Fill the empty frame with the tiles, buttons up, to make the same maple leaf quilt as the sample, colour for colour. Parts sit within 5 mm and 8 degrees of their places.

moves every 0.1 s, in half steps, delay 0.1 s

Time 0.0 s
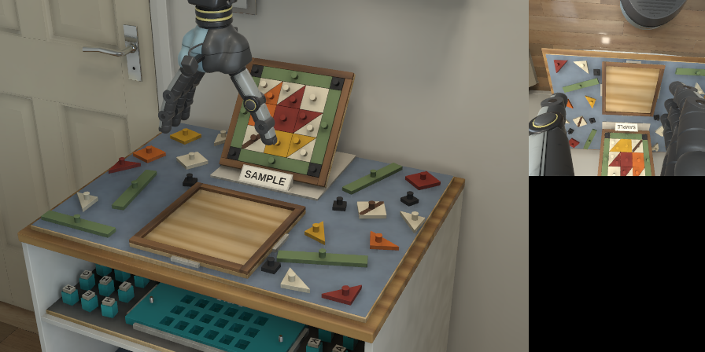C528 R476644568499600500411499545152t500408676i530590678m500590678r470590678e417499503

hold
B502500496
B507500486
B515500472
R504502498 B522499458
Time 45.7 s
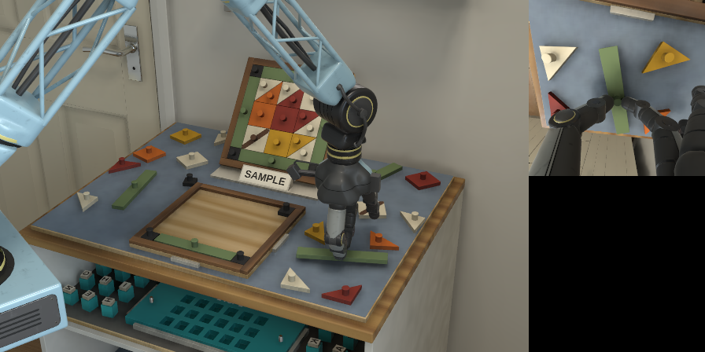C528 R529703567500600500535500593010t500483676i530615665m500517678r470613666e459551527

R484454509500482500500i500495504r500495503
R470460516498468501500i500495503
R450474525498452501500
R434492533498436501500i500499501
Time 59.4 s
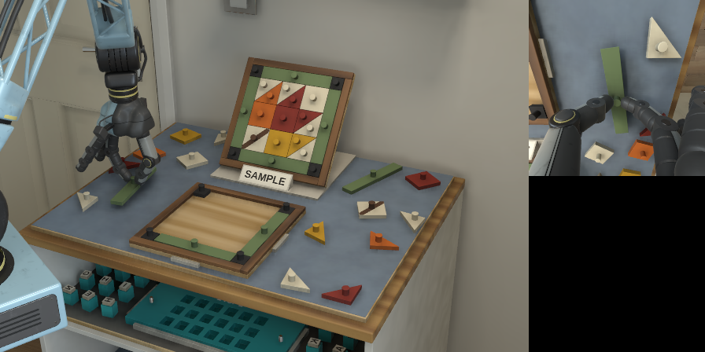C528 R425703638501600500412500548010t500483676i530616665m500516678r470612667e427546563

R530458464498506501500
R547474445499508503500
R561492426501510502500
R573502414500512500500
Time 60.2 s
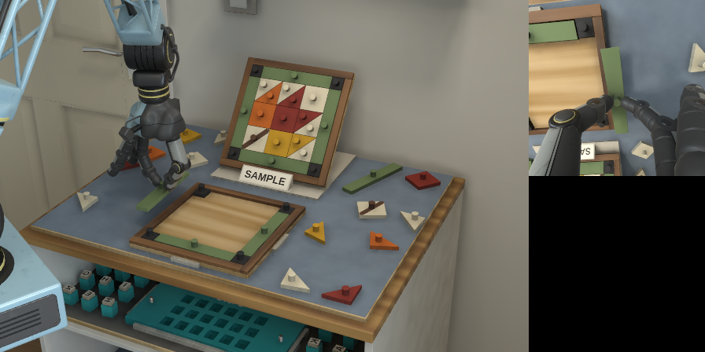C528 R445696615500600500419500558010t500483676i530609670m500516678r470609669e429537542

R526506470499504498500
R513504485
hold
hold
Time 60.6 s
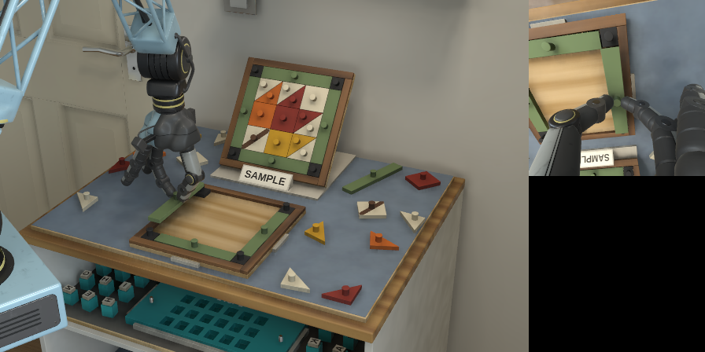C528 R451697607500600500421500561010t500483676i530609670m500516678r470609669e430537539

hold
R501514502504498498500
R503528501507498497500
R502530499509498496500
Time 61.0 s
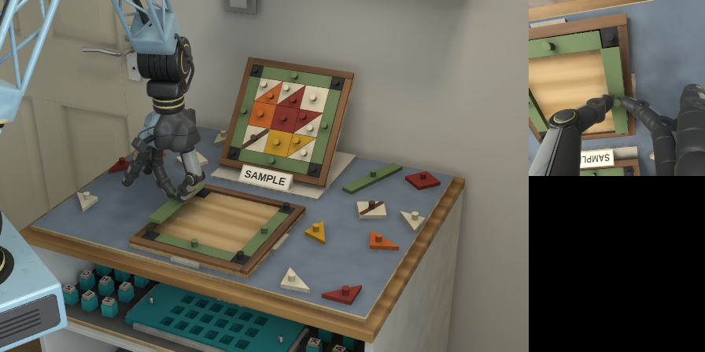C528 R451699608501600502420500560010t500483676i530609670m500516678r470609669e431537540

R501520497507500497500
R497510495
R497504493
R497504495496500502500
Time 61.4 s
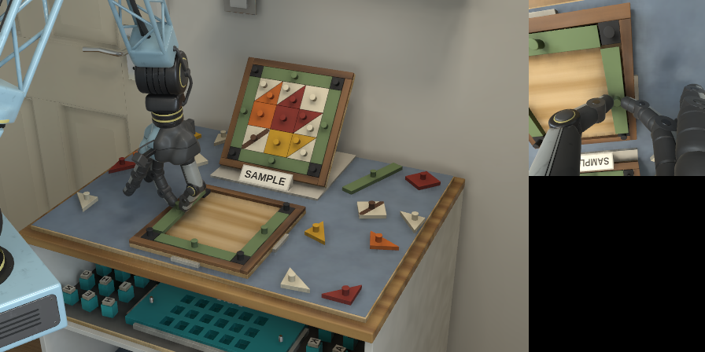C528 R451703607502600505420499560010t500483676i530609670m500516678r470609669e431538541

R499504498493500503500
R498504505491500504500
R494502507493500503500
R494504505
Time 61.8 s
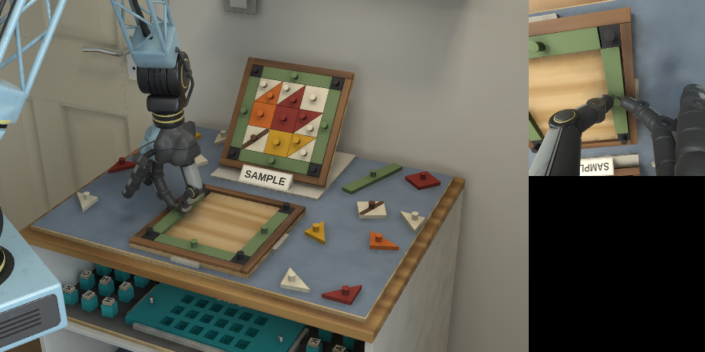C528 R451704607501600502420500560010t500483676i530609670m500516678r470609669e433539542

R499506503
hold
hold
hold
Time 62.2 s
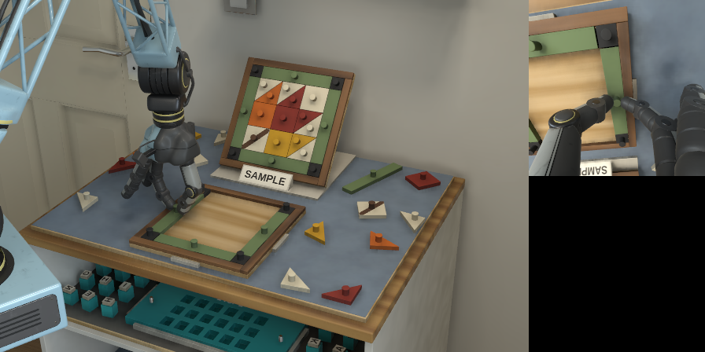C528 R450704608500600500420500560010t500483676i530609670m500516678r470609669e434540544

Rt500502499i500503498m500498499
R500502500t500501500i500501500m500499500
Rt500499500m500501500
hold
Rt500499500i500499501m500502500
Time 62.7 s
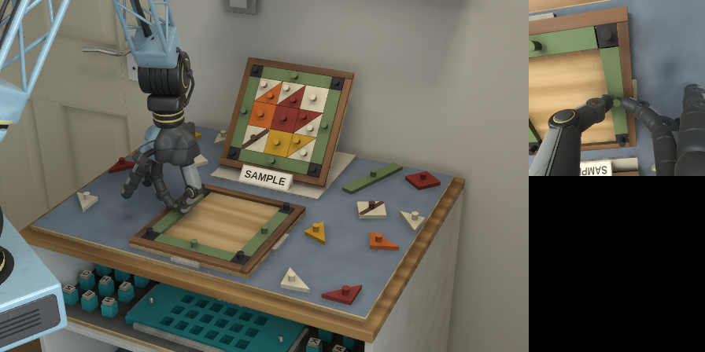C528 R450704608500600500420500560011t500481676i530609669m500516678r470609669e434540544

Rt500499500i500501500
Rt500496499m500505500
Rm500505500
Rm500502500
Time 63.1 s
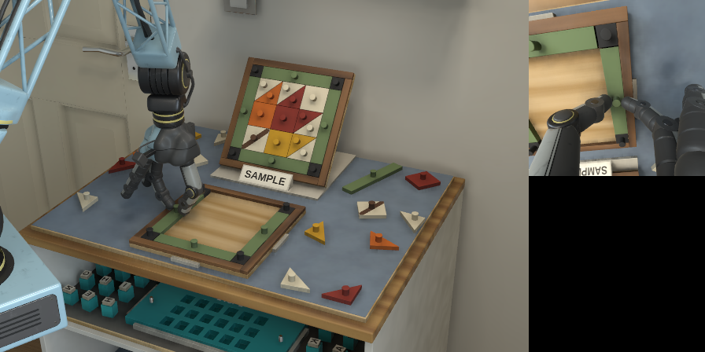C528 R450705608500600500420500560016t500479676i530609670m500519678r470609669e434540544

Rt500498500i500504497r500504498
Ri500508494r500509493
Ri500506495r500511492
Ri500506496
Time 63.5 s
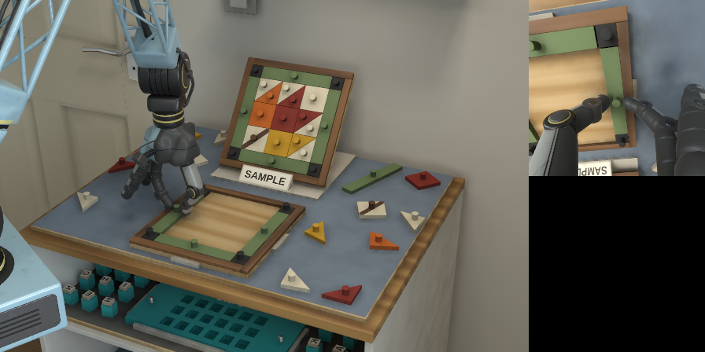C528 R450705608500600500420500560020t500477676i530611668m500520678r470616664e434540544

Ri500505496r500507495
R500492500i500513490r500504496
R500478500r500503497
R502468499
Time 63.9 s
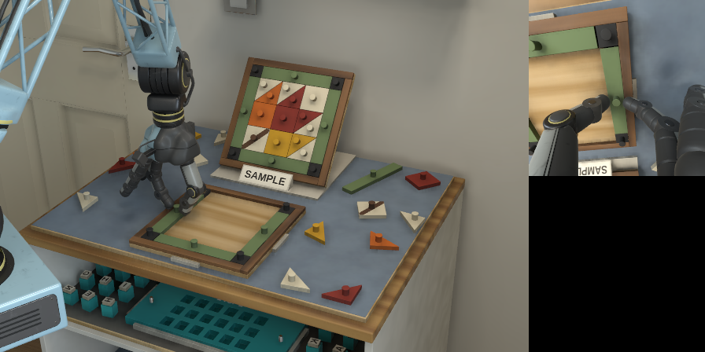C528 R450704608500600500420500560020t500477676i530615665m500520678r470622659e433540544

R504464498i500507493m500501500r500505496
R517474494500504500500r500505496
R536486488500510500500i500504496
R565498479500516500500i500503497r500503497
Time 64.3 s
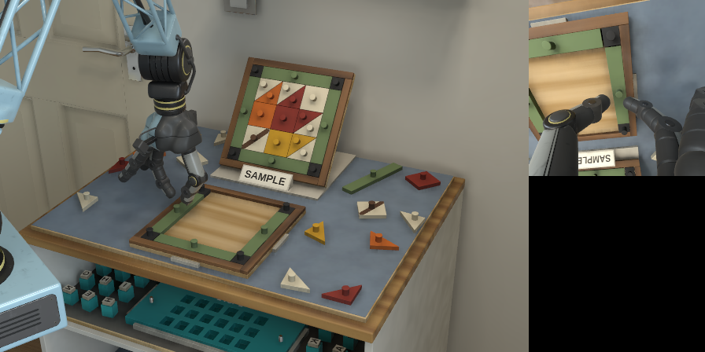C528 R452697607500600500421500562020t500477676i530620661m500521678r470623659e431537539

R592500471500522500500i500503497
R612500466500528500500
R623500466500532500500i500503497
R627502466500532500500i500503497
